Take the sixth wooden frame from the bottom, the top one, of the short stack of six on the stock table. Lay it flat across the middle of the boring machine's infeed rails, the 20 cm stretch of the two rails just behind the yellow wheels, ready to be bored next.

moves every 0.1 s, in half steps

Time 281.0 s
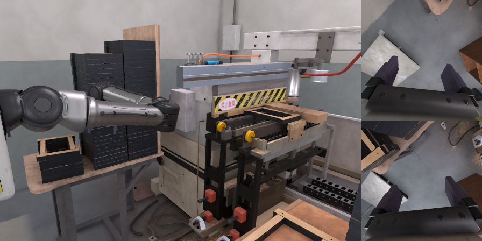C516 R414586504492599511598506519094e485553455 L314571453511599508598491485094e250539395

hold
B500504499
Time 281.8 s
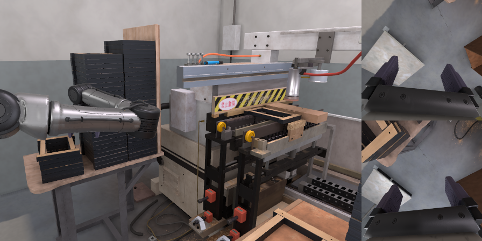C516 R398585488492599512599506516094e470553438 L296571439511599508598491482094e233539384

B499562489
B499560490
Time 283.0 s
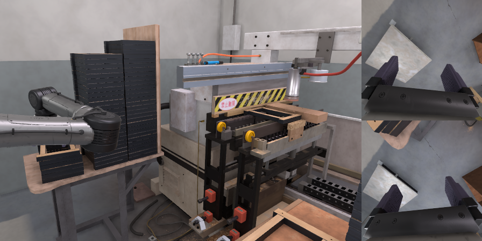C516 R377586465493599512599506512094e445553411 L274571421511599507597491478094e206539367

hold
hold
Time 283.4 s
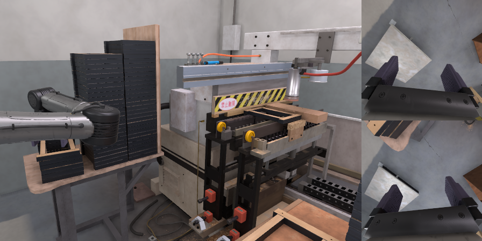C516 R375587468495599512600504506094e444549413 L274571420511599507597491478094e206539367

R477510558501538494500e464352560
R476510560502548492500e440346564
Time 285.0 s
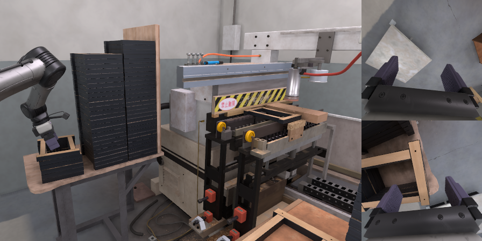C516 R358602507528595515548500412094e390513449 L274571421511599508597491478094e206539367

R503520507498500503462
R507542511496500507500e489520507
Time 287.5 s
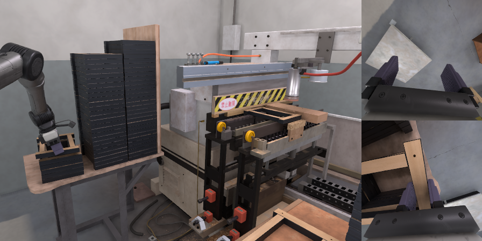C516 R362611509525596513548500412028e372509451 L273571421511599507597491478094e206539367

R525434466502500501500e571446475
R546454443501498498500e593456470
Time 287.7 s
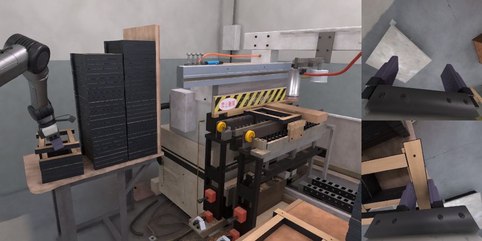C516 R365604504525596513548500413028e379503448 L274571421511599508597491478094e206539367

R563482426501494498500e614476466
R571496417503494499500e612484462
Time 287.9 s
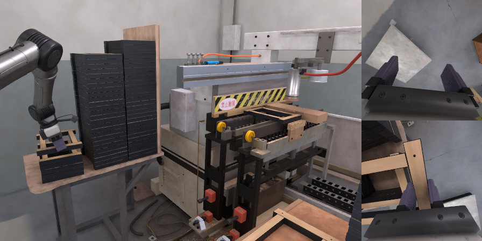C516 R372603495525596514551500414028e391500445 L274571421511599508597491478094e206539367

R570498419503494499500e589478458
R569498420501494498500e571474456
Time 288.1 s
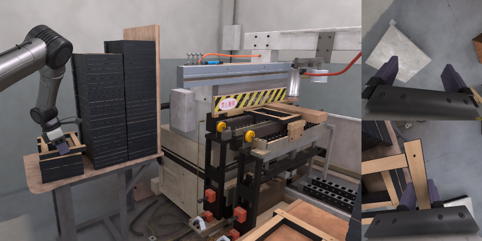C516 R380603486525595516553500415028e401497440 L274571421511599507597491478094e206539367

R569498420501494498500e562472456
R570498419501494498500e557470452
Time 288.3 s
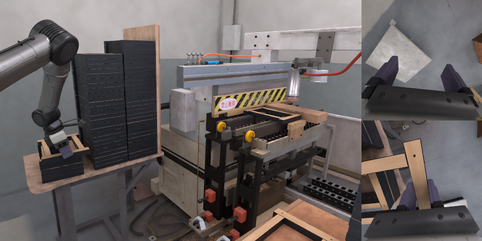C516 R387603477525595517555500417028e408494435 L273571421511599508597491478094e206539367

R573496418501494498500e552470449
R577494423501496498500e545468448
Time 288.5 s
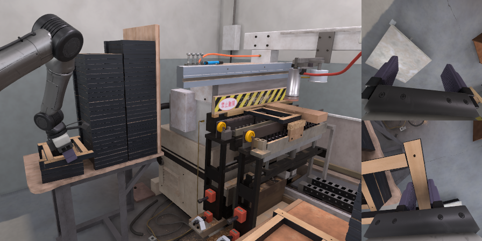C516 R395602468526595517557500418028e414491429 L274571421511599507597491478094e206539367

R580490429501496498500e536464447
R585486437501496498500e528460447
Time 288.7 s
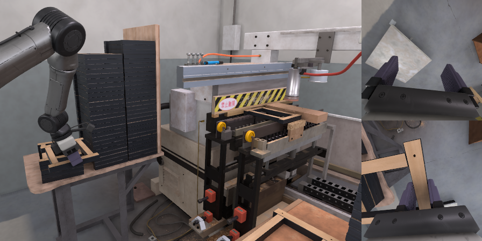C516 R404601460526595518559499419028e418488424 L274571421511599508597491478094e206539367

R590484440501496498500e521458445
R595480447500498500500e513458447
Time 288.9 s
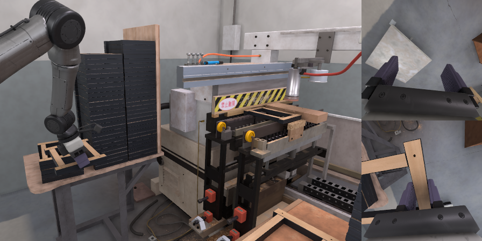C516 R413600454526595518560499420028e421483418 L274571421511599507597491478094e206539367

R598476454e506458452
R601472465
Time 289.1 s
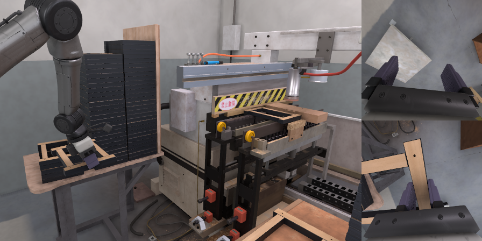C516 R424597449525595518560499420028e421479412 L274571421511599508597491478094e206539367

R601470472
R602468475499502502500
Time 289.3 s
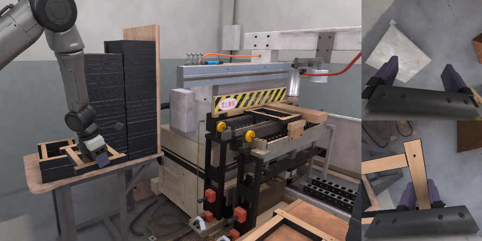C516 R435594445525595518560499420028e420475409 L274571421511599508597491478094e206539367

R603468476e427474536
R603466480502500501500e420494559
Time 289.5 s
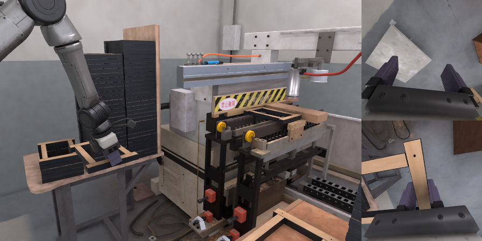C516 R446591443524595517560499420028e412472413 L274571421511599507597491478094e206539367

R600464481e440514557
R600464481500500500500e474522540
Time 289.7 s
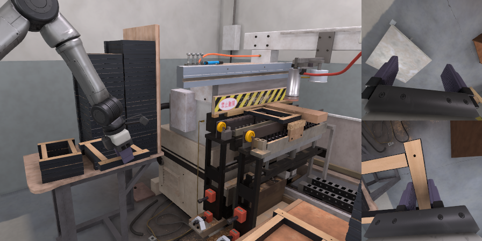C516 R457587440524595518560500420028e405473420 L273571421511599508597491478094e206539367

R601468479
R602468478499502502500
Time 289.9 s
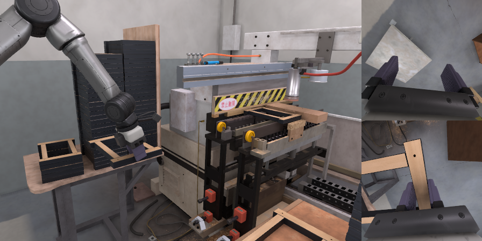C516 R468584438524596517560499420028e405476423 L274571421511599508597491478094e206539367

R601468477
R600468478
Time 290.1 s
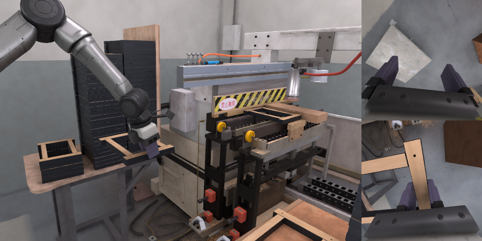C516 R479580435523596516560499420028e408479424 L274571421511599508597491478094e206539367

R597470479502500501500e543532498
R583474482e539532498
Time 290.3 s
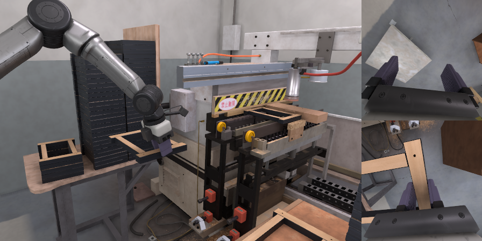C516 R489577432523596516560499420028e413482424 L274571421511599508597491478094e206539367

R564478487500500500500e534524495
R535488493
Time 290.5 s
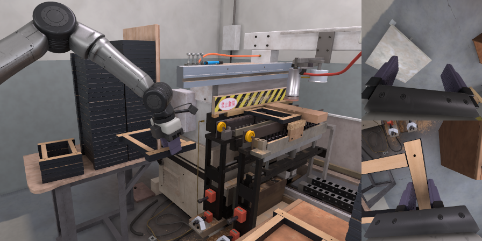C516 R495575431523596516560499420028e416485423 L274571421511599508597491478094e206539367

hold
hold
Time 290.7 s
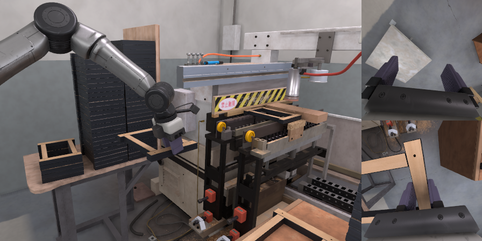C516 R496575431523596515560498420028e417486423 L274571421511599508597491478094e206539367

R499498502
R502496501503500502500
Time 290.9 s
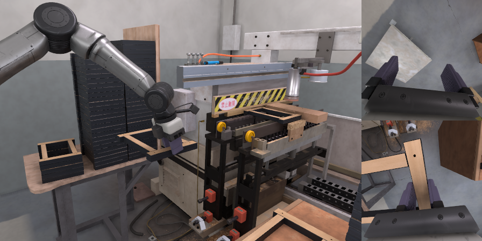C516 R496575431523596516560499420028e417486423 L273571421511599507597491478094e206539367

hold
B500498500
